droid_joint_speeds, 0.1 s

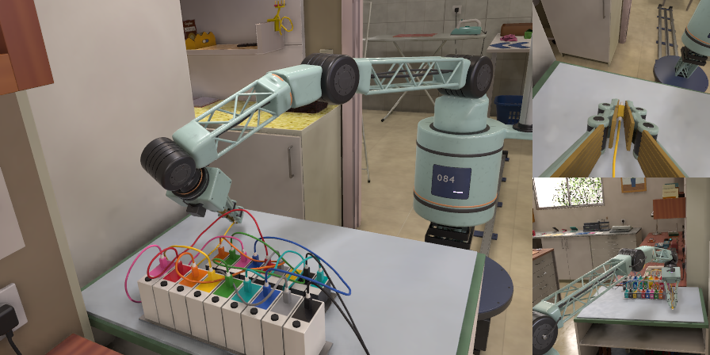R joints 23 78 30 -22 113 -30, 804 -460 57, -71 -6 -70, -9 100 0, 10. Torso joints 49. Base. Camera 1692 170 597, -80 -47 -38, -48 87 -7

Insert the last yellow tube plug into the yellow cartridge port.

[0.03, -0.37, 0.43, 0.17, -0.32, 0.09, 1.00, 0.000, 0.000, 0.000, 0.00]
